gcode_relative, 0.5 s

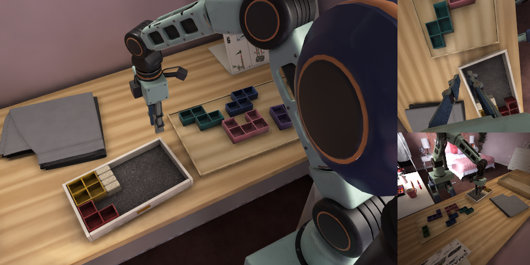R 560 169 120, 1 0 -100, -100 1 -1, 24. Camera -118 366 876, 59 -29 -76, -45 -89 -2

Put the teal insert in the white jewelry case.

G91 G1 X27.2 Y-108.5 Z-6.3 A0.1 B0.1 C-1.4 S24.0
